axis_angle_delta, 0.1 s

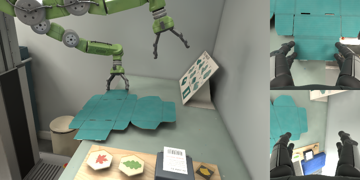R 768 22 1192, 42 0 -91, 91 0 42, 126, tips 18 -74 147, 18 74 147, -18 74 147, -18 -74 147. L 470 284 850, 15 -46 -87, -99 0 -17, 111, tips 18 64 147, 18 -64 147, -18 -62 147, -18 67 145. Base. Camera 727 -888 1381, -11 91 -41, 99 15 7

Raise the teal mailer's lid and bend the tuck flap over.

right position: 0.0 0.4 0.0; rotation: -0.98 0.19 0.12 0.2; thumb: 0.0 0.0 0.0; index: 0.0 0.0 0.0; middle: 0.0 0.0 0.0; ring: 0.0 0.0 0.0
left position: -0.5 -0.1 -0.5; rotation: -0.05 -1.00 -0.04 11.0; gripper: 11.1; index: 0.0 0.0 0.0; middle: 0.0 -0.3 0.0; ring: 0.0 -0.5 0.2
base: 0.0 0.0 0.0
